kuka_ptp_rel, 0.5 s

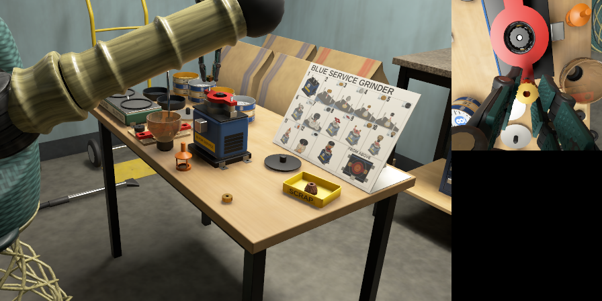R joints 115 29 75 96 -69 -85 -172, 751 -33 252, 0 0 -100, -82 57 0, 23. Torso joints 557. Base. Camera -153 -1059 611, 63 66 -41, 73 -68 2

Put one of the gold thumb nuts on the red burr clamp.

PTP_REL {A1 -1.76, A2 0.28, A3 -0.46, A4 0.89, A5 -1.73, A6 1.43, A7 0.60}
GRIP(20.0)
SET_torso({t1 0.8})
